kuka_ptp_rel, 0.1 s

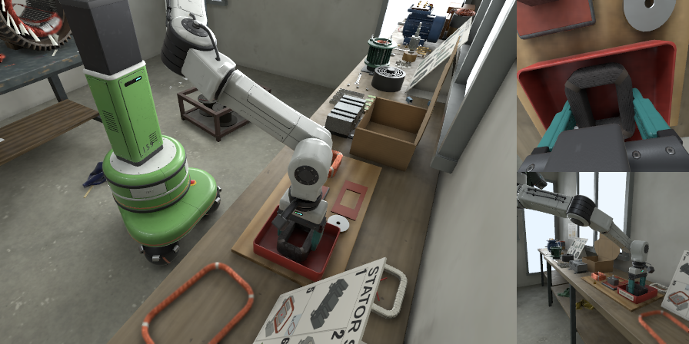R joints 59 80 -116 66 91 -63 -80, 850 -347 44, 0 0 -100, 100 -1 0, 76. Torso joints 479. Base. Camera 968 -795 636, -34 67 -65, 89 47 1

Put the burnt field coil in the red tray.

PTP_REL {A1 -0.06, A2 0.01, A3 -0.11, A4 -0.10, A5 0.10, A6 0.10, A7 -0.05}
GRIP(65.8)
